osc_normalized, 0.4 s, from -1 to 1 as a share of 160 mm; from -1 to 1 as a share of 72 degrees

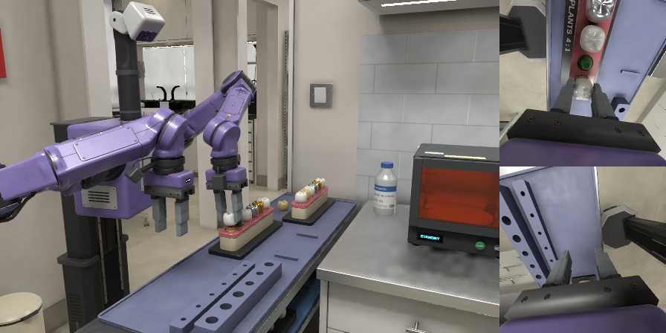R 320 -301 137, 0 0 -100, -98 18 0, 45. L 385 -104 103, 9 -2 -100, 98 -18 9, 35. Base. Camera 716 -1052 445, -28 94 -21, 96 28 -1

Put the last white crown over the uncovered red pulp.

[0.000, 0.000, 0.000, 0.000, 0.000, 0.000, 0.04, -0.002, -0.002, -0.042, -0.007, -0.022, 0.000, 0.47, 0.000, 0.000, 0.000]
